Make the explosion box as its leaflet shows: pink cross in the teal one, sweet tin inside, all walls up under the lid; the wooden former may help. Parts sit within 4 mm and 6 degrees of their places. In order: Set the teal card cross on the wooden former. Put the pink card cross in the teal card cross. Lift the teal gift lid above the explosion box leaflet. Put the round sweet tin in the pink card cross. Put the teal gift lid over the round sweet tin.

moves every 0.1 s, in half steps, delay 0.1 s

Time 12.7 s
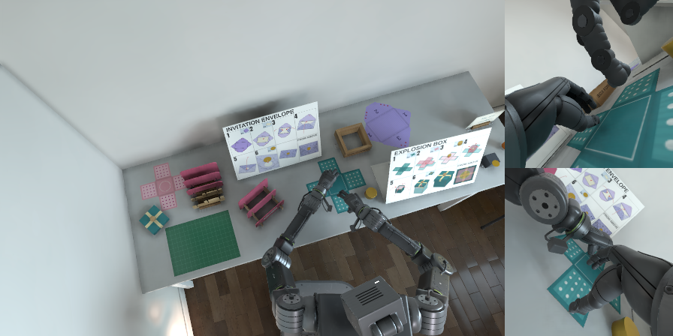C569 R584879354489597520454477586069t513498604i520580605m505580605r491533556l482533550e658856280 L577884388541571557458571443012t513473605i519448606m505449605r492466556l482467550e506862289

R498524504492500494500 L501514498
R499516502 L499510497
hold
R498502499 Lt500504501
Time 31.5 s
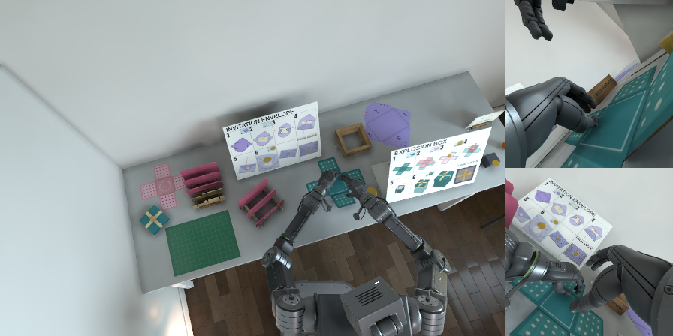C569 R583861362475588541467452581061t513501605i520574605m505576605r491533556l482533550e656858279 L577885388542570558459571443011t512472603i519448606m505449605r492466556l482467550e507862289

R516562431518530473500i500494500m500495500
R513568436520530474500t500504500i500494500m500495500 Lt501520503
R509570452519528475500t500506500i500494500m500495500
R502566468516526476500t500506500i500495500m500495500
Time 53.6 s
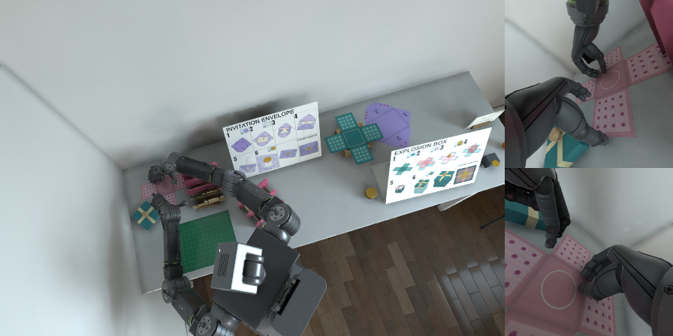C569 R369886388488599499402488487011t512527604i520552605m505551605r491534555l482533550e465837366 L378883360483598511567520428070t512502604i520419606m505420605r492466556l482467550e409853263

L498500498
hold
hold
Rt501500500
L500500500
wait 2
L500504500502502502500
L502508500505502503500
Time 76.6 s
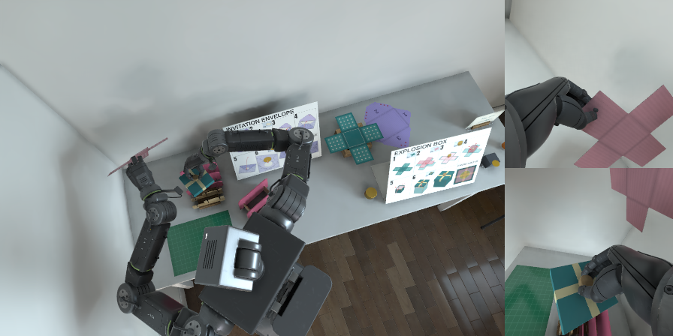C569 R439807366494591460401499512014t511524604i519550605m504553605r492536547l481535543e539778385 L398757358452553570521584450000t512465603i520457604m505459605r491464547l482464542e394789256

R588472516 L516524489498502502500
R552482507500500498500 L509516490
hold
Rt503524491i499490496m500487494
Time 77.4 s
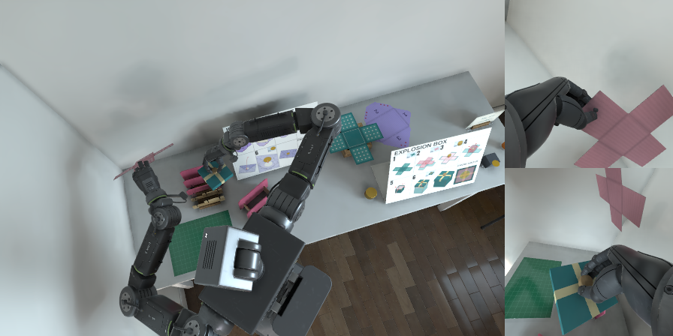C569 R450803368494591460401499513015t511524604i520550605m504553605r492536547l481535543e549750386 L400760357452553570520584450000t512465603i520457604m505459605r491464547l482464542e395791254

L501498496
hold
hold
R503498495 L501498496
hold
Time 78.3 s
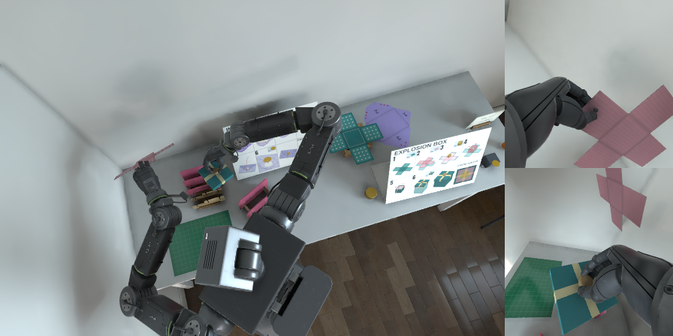C569 R451803368494591460401500513015t511524604i520550605m504553604r492536547l481535543e549748386 L400760357452553570520584450000t512465603i520457604m505459605r491464547l482464542e395791254

B495493490
B488482474
R510498498t503520493i499493498 B479470457
B472461444
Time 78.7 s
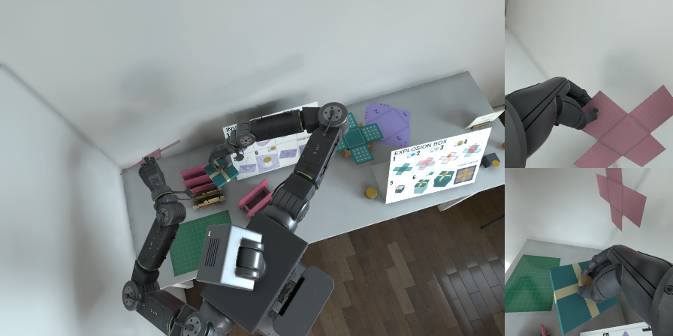C569 R468803375492592461402500521015t512524604i520551605m504553604r492536547l481535543e565748386 L416760369459553574516584448000t512465603i520457604m505459605r491464547l482464542e402791264

B468456436
B467455435
B470459441
B477468454
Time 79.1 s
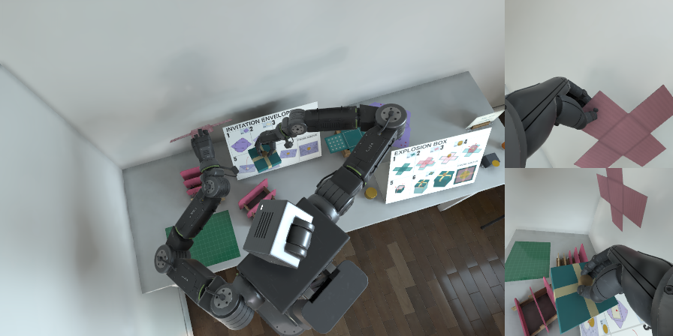C569 R513803387483591463408499538015t513524604i520551605m504553604r492536547l481535543e607748379 L461760390472553580505584446000t512465603i520457604m505459605r491464547l482464542e425791289

B486480470
B494491486
B496490487
B494480475
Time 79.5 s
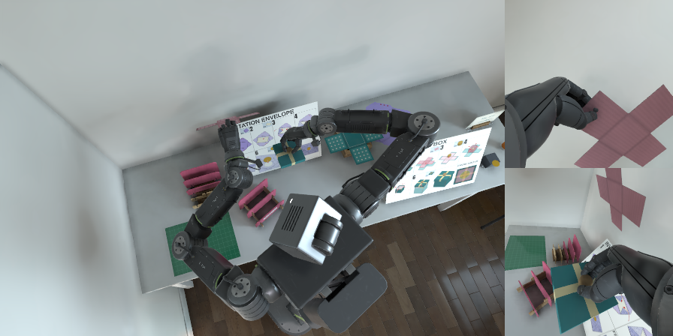C569 R521803387482592464410500543015t513524604i520551605m504553604r492536547l481535543e621749375 L469760393476553581504584446000t512465603i520457604m505459605r491464547l482464542e433791296

B490466459
B486456447
B484451440
Rt500519494i498491497 B483450439
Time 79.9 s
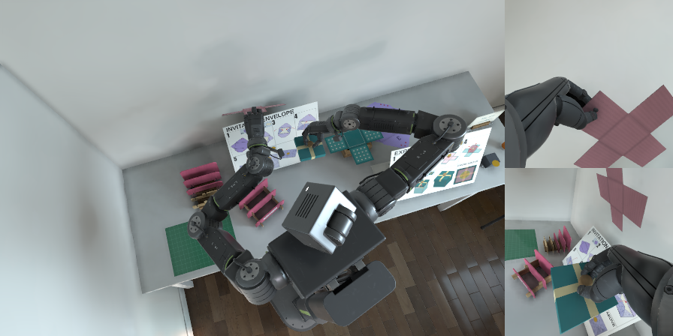C569 R560804396476591467418499557015t513524604i520551605m504553604r492536547l481535543e651748368 L511760410490553584494584446000t512465603i520457604m505459605r491464547l482464542e455791318

R500496490500500500500 Li496515491m498518486 B485454443
B488462453
B492474467
B496487484
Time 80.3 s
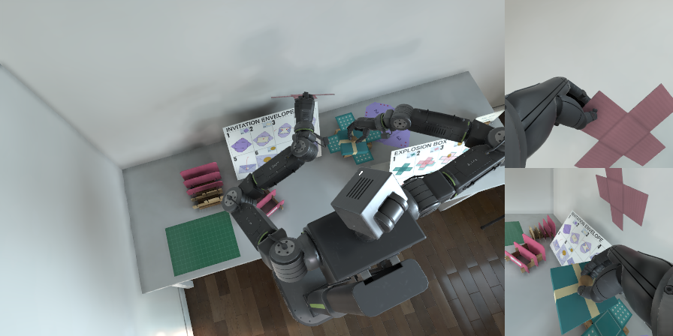C569 R589803396472591470425499567015t512524604i520550605m504553604r492536547l481535543e679748357 L541760417500553585488584447000t512465603i518457604m505459605r491464547l482464542e477791333

B499492490
B500485482
B500472467
B500460453
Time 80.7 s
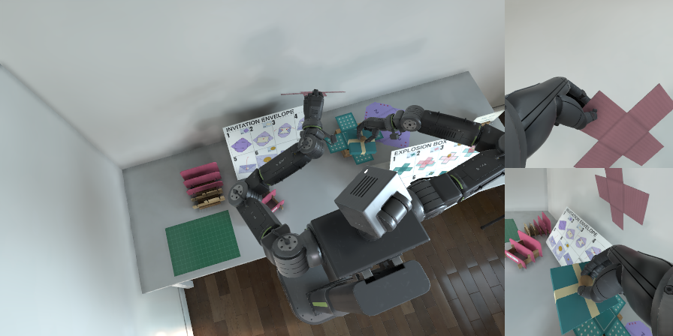C569 R597803397472592471429500570015t512524604i520550605m504553604r492536547l481535543e689748353 L549760420505553585486584448000t512465603i518457604m505459605r491464547l482464542e487791341

B499453444
B499449440
B499450442
B500456448
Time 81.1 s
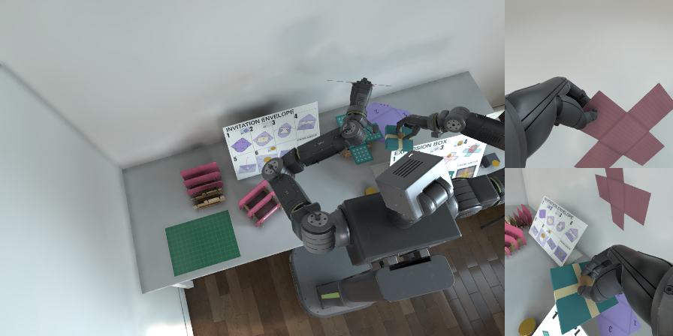C569 R639804399466591476442499581015t512524604i520550605m504553604r492536547l481535543e718748339 L597760428518554582476584451000t512465603i518457604m505459605r491464547l482464542e517791361

R488494492 B499465458
B500477472
B500490487
hold
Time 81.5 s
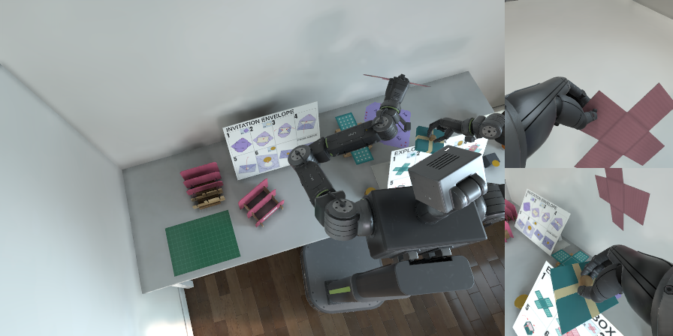C569 R658803395464591480449499586015t512524604i520550605m504553604r492536547l481535543e732748329 L618760429526553581472584453000t512465603i518457604m505459605r491464547l482464542e533791369

hold
hold
hold
hold
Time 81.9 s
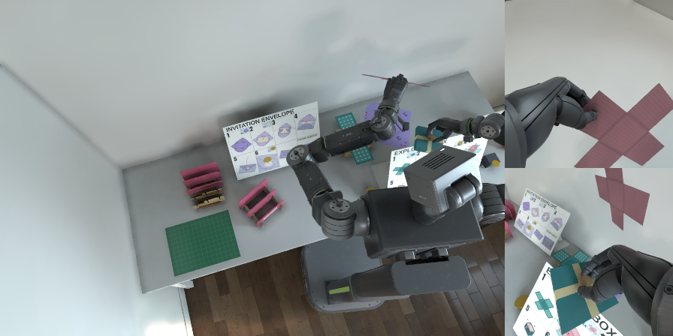C569 R656803396465591479449500586015t512524604i520550605m504553604r492536547l481535543e732748329 L616760429526553581473584453000t512465603i518457604m505459605r491464547l482464542e533791369

hold
hold
hold
L487528500500512500500
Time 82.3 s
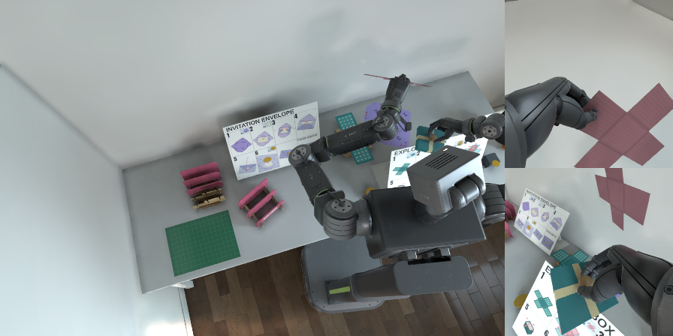C569 R657803396465591479449500586015t512524604i520550605m504553604r492536547l481535543e732748329 L617760429526553581473584453000t512465603i518457604m505459605r491464547l482464542e533791369

L482558499500526500500
L476588503500538500500
L470600504501546498500
L465608506501548498500
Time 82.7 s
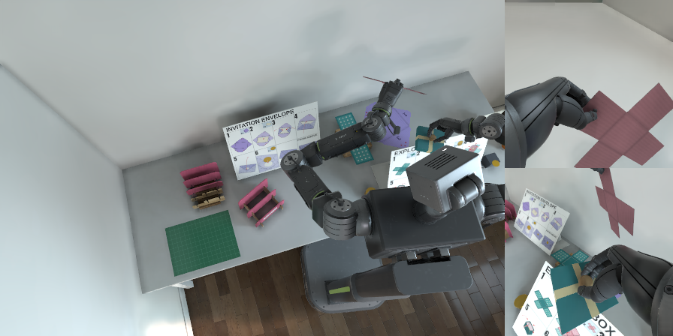C569 R657803396465591479449500586015t512524604i520550605m504553604r492536547l481535543e732748329 L614774430542553574463584460000t512465603i518457604m505459605r491464547l482464542e523795363

L465612506498550499500
L466612504500550500500t500475487
L468612505500550500500
L467612507500550500500
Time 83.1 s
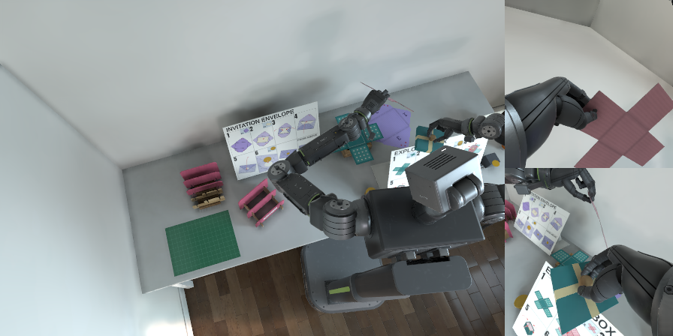C569 R657803396465591479449500586015t512524604i520550605m504553604r492536547l481535543e732748329 L610790431559553561455584471000t512465603i518457604m505459605r491464547l482464542e513796355

L467612507498550499500
L467612507498550499500e509494512
L468612508498550499500
L471612507500550500500
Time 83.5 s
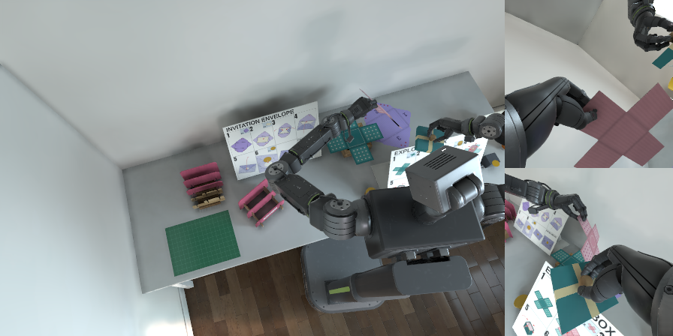C569 R657803396465591480449500586015t512524604i520550605m504553604r492536547l481535543e732748329 L606809432574553542449584484000t512465603i518457604m505459605r491464547l482464542e513795356

L471610507500548500500
L471598503500540500500
L469588499499532502500
R500498496t502520493 L463574493500520504500
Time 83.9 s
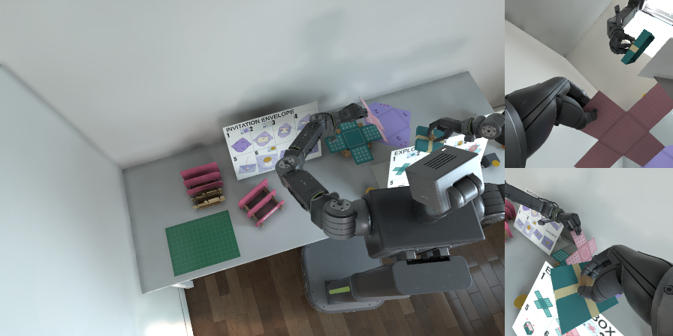C569 R657803396465591479449500586015t512524604i520550605m504553604r492536547l481535543e732748329 L601828432582552521447585498000t512465603i518457604m505459605r491464547l482464542e524796362

L454564489498510508500
L445556484498502512500
L440552481497498519500
L440554481497496523500
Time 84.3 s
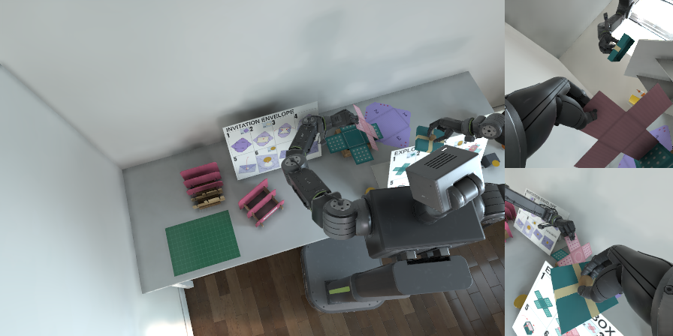C569 R657803396465591479449500586015t512524604i520551605m504553604r492536547l481535543e732748329 L593837430580557519442581498000t512465603i518457604m505459605r491464547l482464542e525797362

L443558483496496528500
L451564485494498531500t499475486i498515492
L461568488495498534500
L475570491495498534500
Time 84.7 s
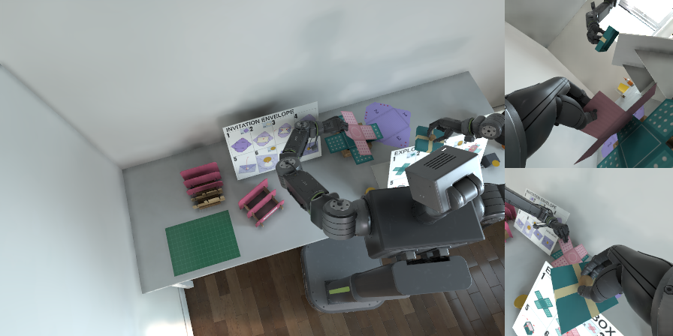C569 R657803396465591479449500586015t512524604i520551605m504553604r492536547l481535543e732748329 L584850427567572518428569495000t512466603i518457604m505459605r491464547l482464542e520796360

L487570495495496534500
L496566495494496531500
L501558498496496528500
L501550498498498521500
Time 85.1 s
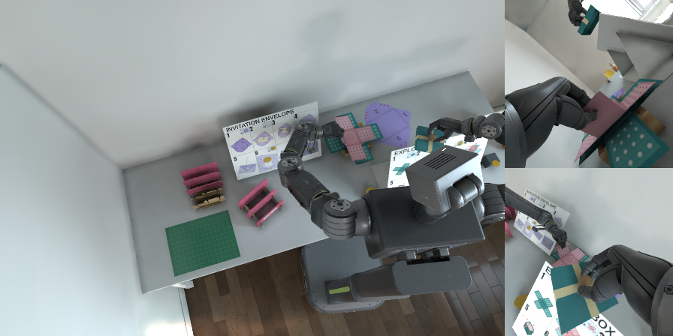C569 R657803396465591479449500586015t512524604i520551605m504553604r492536547l481535543e732748329 L583860427555582517418557491000t512466603i518457604m505459605r491464547l482464542e523797361

L503540499499498518500
L501526498t499475487i498514493
L501514498499500506500
Lt500473485i498512493
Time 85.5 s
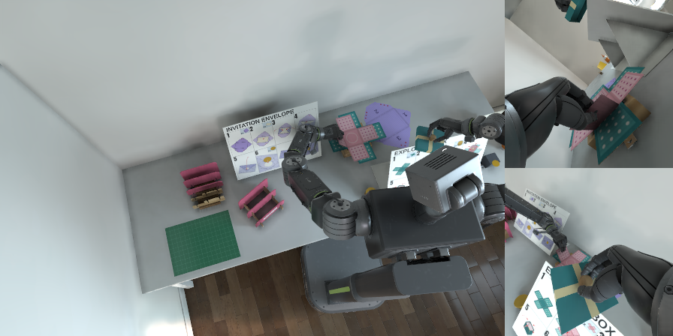C569 R657803395465591479449500586015t512524604i520551605m504553604r492536547l481535543e732748329 L583865427548586517414550490000t511467604i517459603m505460604r491464547l482464542e526797362

L499502497499500502500
hold
Lt500471485i498509496m498517488
hold
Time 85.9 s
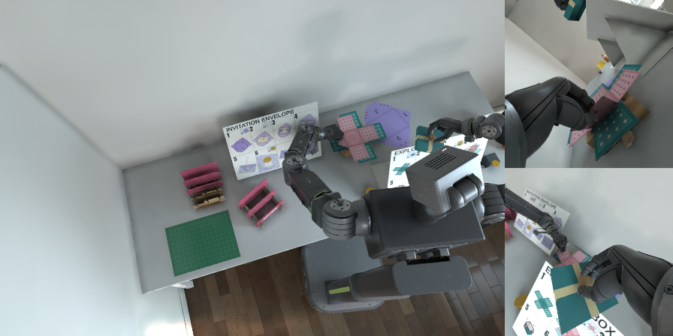C569 R657803396465591479449500586015t512524604i520551605m504553604r492536547l481535543e732748329 L583866427548586517414550490000t512468604i520459603m505460604r491464547l482464542e526797362

L497500496i498507497
L493500496
L488500493
L484500491
L482500490
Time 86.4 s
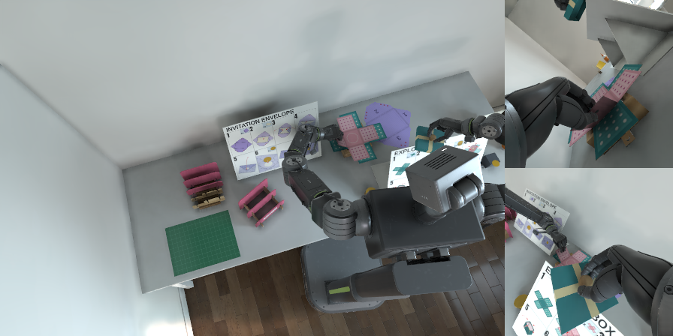C569 R657803396465591479449500586015t512524604i520551605m504553604r492536547l481535543e732748329 L582866427548586517414550490000t512467604i520459604m505460604r491464547l482464542e525797362

L481500492
L485500494
hold
hold
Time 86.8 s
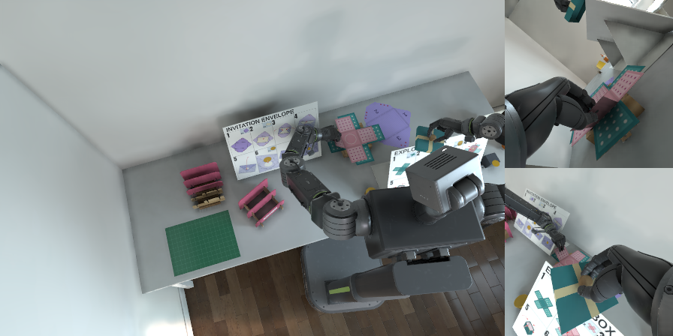C569 R657803396465591479449500586015t512524604i520551605m504553604r492536547l481535543e732748329 L580866426548586517414550490000t512467604i520459604m505459605r491464547l482464542e523797361

L497500496
Lt501471484
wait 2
L497498501
L498496504
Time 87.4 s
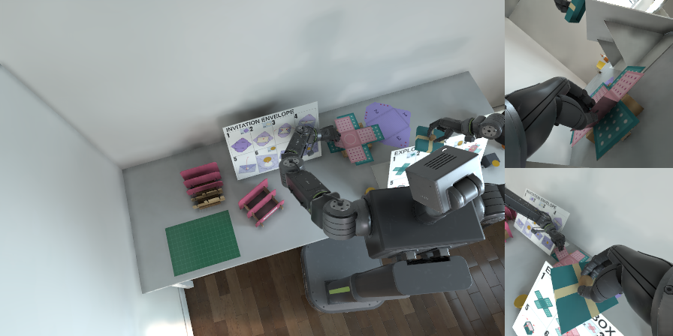C569 R657803396465591479449500586015t512524604i520551605m504553604r492536547l481535543e732748329 L579866426548586517414550490000t512467604i520459604m505459605r491464547l482464542e523797361

L502492505501500498500
L509488505501500494500
L512484504502498492500
L514484503503498490500
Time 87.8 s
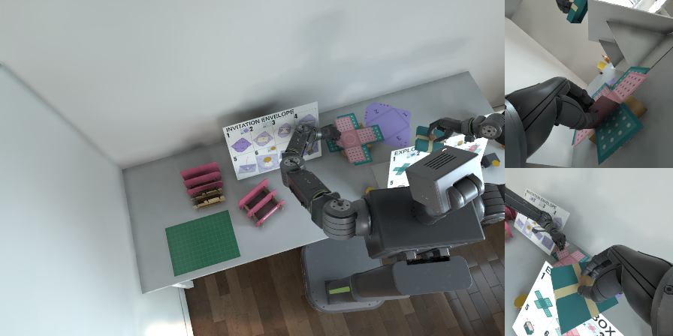C569 R657803396465591479449500586015t512524604i520551605m504553604r492536547l481535543e732748329 L581864427551585517415553490000t512467603i520458604m505460604r491464547l482464542e524797361

L517486502503498490500
L518486501503498490500
L520488502500498491500
L519490503501498494500
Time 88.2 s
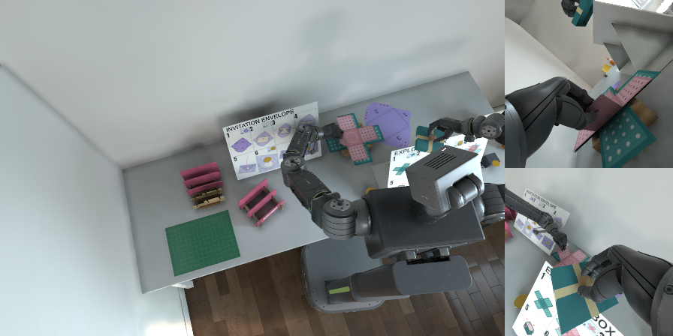C569 R657803396465591479449500586015t512524604i520551605m504553604r492536547l481535543e732748329 L584862428554582519418557490000t512467603i520458604m505460604r491464547l482464542e525798361

L513492500500500496500
hold
L501498498501500498500
hold
